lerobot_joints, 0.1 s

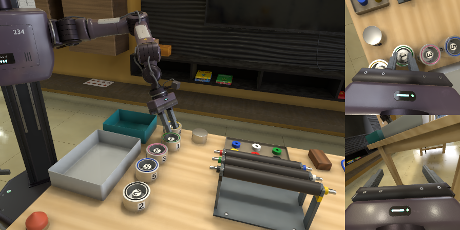R joints 7 58 -59 88 1 49 -135, 398 -143 664, 37 93 -7, 90 -38 -21, 110. L joints 112 66 -123 93 -55 -12 -48, 591 427 828, 46 14 -88, 30 -96 0, 27. Torso joints 605. Camera 1235 -18 1283, -73 51 -46, 55 83 4
{"right_j1.pos": 7.1, "right_j2.pos": 58.1, "right_j3.pos": -59.4, "right_j4.pos": 87.9, "right_j5.pos": 1.1, "right_j6.pos": 48.7, "right_j7.pos": -134.9, "right_grip.pos": 100, "left_j1.pos": 111.6, "left_j2.pos": 66.3, "left_j3.pos": -123.1, "left_j4.pos": 93.4, "left_j5.pos": -54.9, "left_j6.pos": -12.1, "left_j7.pos": -48.2, "left_grip.pos": 25, "t1.pos": 605.1}

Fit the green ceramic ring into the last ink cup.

{"right_j1.pos": 7.1, "right_j2.pos": 58.2, "right_j3.pos": -59.4, "right_j4.pos": 87.9, "right_j5.pos": 1.1, "right_j6.pos": 48.6, "right_j7.pos": -134.9, "right_grip.pos": 100, "left_j1.pos": 116.8, "left_j2.pos": 71.6, "left_j3.pos": -120.8, "left_j4.pos": 98.5, "left_j5.pos": -62.9, "left_j6.pos": -14.1, "left_j7.pos": -45.0, "left_grip.pos": 61, "t1.pos": 605.0}
